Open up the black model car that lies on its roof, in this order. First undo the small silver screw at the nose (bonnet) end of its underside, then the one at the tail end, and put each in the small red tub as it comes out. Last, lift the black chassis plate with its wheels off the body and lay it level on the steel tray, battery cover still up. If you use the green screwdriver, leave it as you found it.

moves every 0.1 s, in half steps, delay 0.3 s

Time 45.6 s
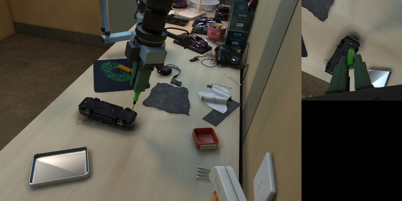C537 R494585379481598506540513409014

R507516497502492500500
R507516497504480499500
R504512499513444496500
R502506498519406493500
R502502498524380492500
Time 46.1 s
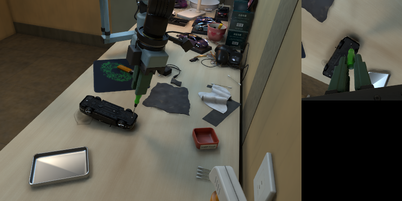C537 R495588379481598506543514411014

R502502498524372492500
R502502498526370492500
R502502498526370492500
R502502500526370492500
R502502500526370492500
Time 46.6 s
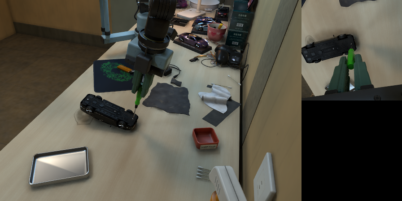C537 R496589379481598506594520474014

R502502500526370492500
R502502500526370492500
R502502502526370492500
R500502502526370492500
R500502502526370492500
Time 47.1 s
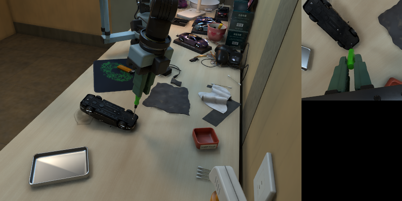C537 R496589379481598506568508573014

R500502502526372492500
R500502502526370490500
R498502502526370490500
R498502502526370490500
R498500502524374492500
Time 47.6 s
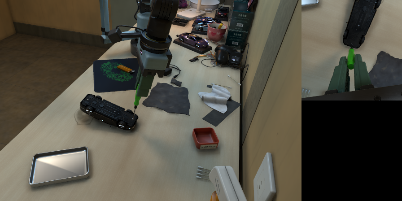C537 R497589379481598506469488594014

R496498501519398493500
R496492501513428496500
R493486503507462497500
R493482503
R493486503
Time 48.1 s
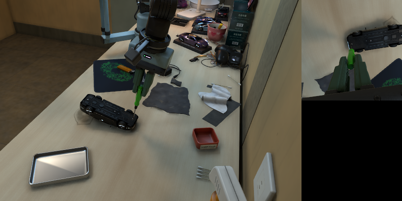C537 R496588379481598506405480525014

R494488501
R496490501
R496488501
R498482502
R498478502
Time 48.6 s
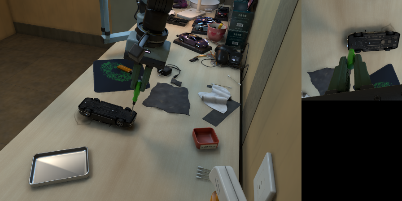C537 R494585380481598506403481514014

R498484500
hold
hold
R500500500
hold
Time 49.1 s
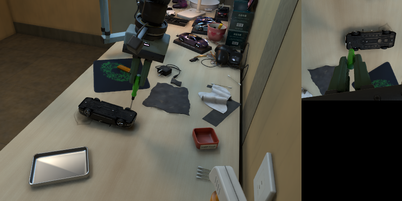C537 R494581380481598506403481514014

R502496502500506502507
R502488502498518502500
R501486506491544503500
R498490512483578505500
R499496516479606507500
R499498518476620508500
R499500520476626508500
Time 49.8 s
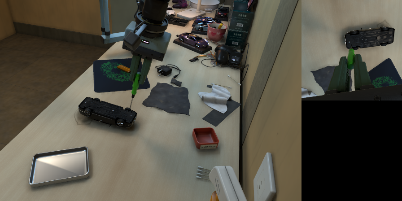C537 R494580381481598506406480527014

R497502520476626508500
R497502518474628508500
R497502518474628508500
R497500518474628508500
R497500520476628508500
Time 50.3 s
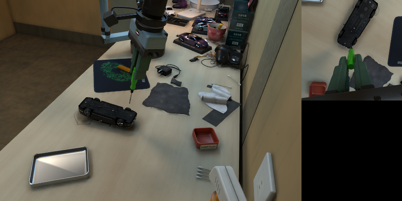C537 R494579385481598506469488594015

R497502520476626508500
R497502520476626508500
R495502519474628510500
R495502519474626510500
R495506519474626508500
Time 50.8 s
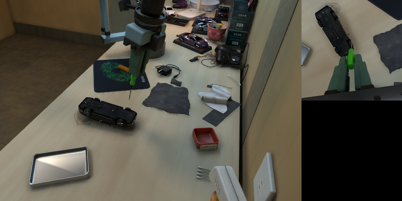C537 R493580389481598507566508575015

R496510522474626508500
R496516522474628508500
R496518522474626508500
R496520522474626508500
R496518522474626508500
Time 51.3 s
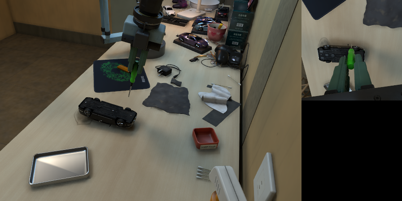C537 R492581394480598506595520478015

R496520522474626508500
R496520522474624508500
R499530520479606507500
R502544514485576506500
R509554506491542503500
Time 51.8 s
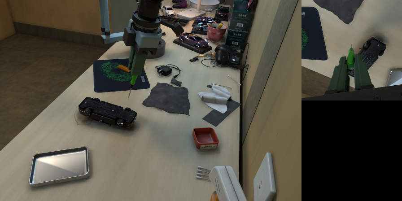C537 R491585399480598506526511404015

R519552497496518501500
R530546491
R538542488
R543550487500500500507
R543554485
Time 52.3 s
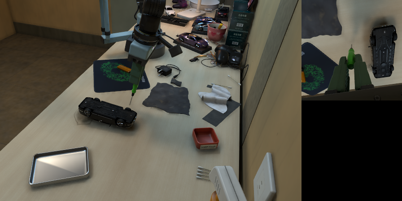C537 R492596402480598506471500404015

R543558485
R536560488500498498507
R528558492
R519550495
R512538498500500500500
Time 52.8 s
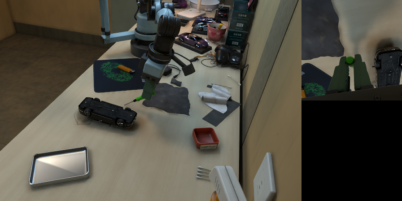C537 R502607399480598506470500405014

R509526497
R502516498500502500510
R500508498500502500508
hold
R500502500
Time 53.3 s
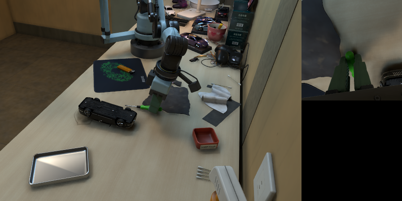C537 R506618398480598506471500404014

hold
hold
hold
hold
hold
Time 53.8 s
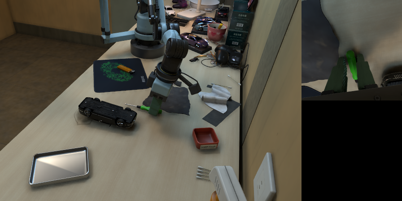C537 R507619397479598507470500405022

R500486500
R498468500500496498500
R493440495503482496500
R486424486505464495491
R474430473512432492500
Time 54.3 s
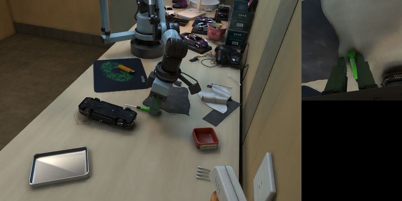C537 R507618397480598507470500405022

R463452464516402488500
R457474456518384487500
R455490454516378487500
R455500454514376486500
R455504456512380486500
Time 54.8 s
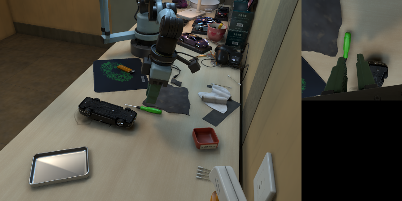C537 R502604393483598506510507401018

R463510464510400489500
R474512473507428493500
R486510486503460496500
hold
R500502500
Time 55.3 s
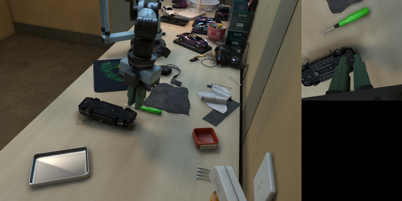C537 R492603383490599504587511453013

hold
hold
hold
R500510502
R500520502500498500500
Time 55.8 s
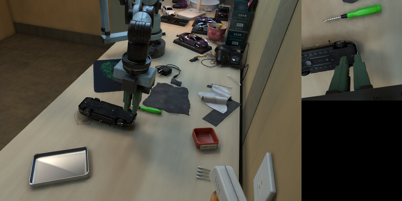C537 R490605381491600503595510469013

R500526502
R500524500
R500520500
R500514500
hold
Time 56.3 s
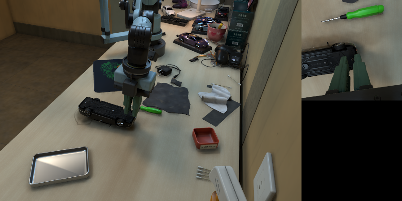C537 R490608381491600503595510470013

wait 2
R500500500500500500497
R500500500500500500497
R500500500500500500497
hold
R500500500500500500497
R500500500500500500497
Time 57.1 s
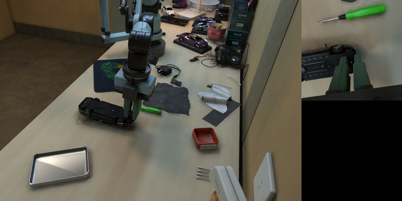C537 R490610381491600503595510470013

hold
R500500500500500500497
hold
hold
R500500500500500500506
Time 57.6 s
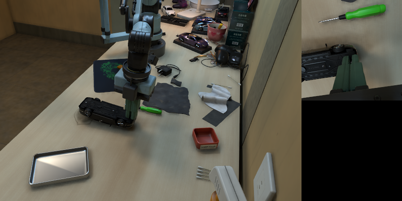C537 R490610381491600503595510470004

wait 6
R500498500
R500496500
R502492500
R502492500
R502492500
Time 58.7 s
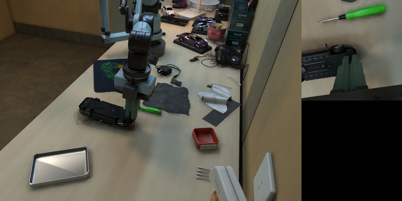C537 R490610381491600503595510470004

R500494500
hold
hold
hold
R502486500
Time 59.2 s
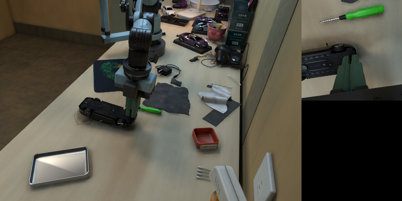C537 R490609381491600503595510470004

R509472497500498500500
R536466490500492498500
R566474481501484496500
R598490472501476494500
R615504468499472494500
R625514466499472494500
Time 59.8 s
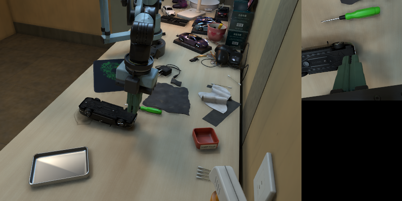C537 R493604381491600503595509471004

R628518464499472492500
R630520463499470492500
R623518466497470491500
R602516472497476493500
R574512480497482495500
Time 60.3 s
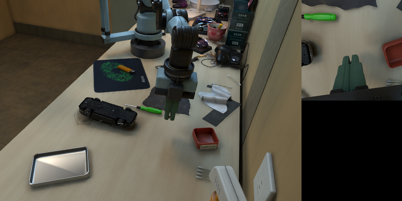C537 R519605373495600502600505492004

R540506488
hold
hold
hold
hold
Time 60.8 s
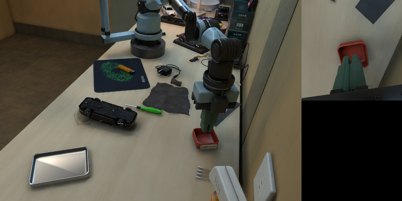C537 R541608367499600500599501510004

hold
hold
R498500498
hold
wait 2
R500512502500500500490
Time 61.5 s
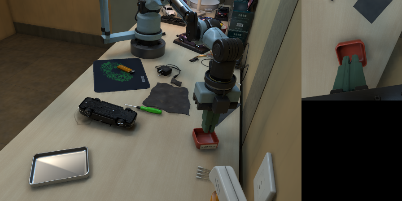C537 R541608367500600500599500510004

R500526502
R500538502
R500540502
R500532502
R500522500502500498510
R500510500502500498509
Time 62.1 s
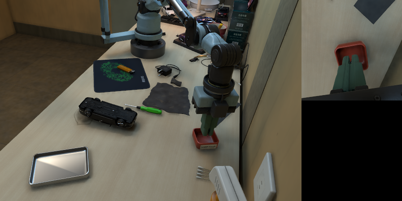C537 R541612367500600500599500510004

R500504500500500500500
hold
hold
hold
hold
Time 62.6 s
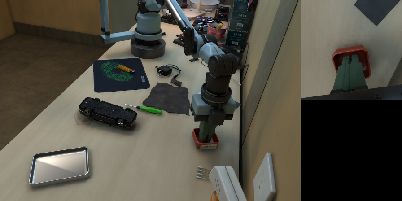C537 R541617367500600500599500510009

hold
hold
R500486500
R498470500500502500500
R488456508501518504500
R475454518503540509519
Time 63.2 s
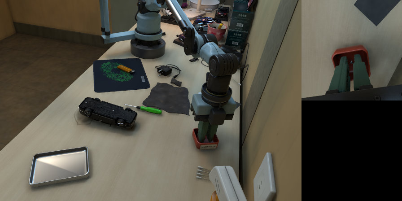C537 R541617367500600500599500510013

R454466533501574516500
R438482544498600522500
R428494557493618527500
R427494561489622529500
R428494565485622532500
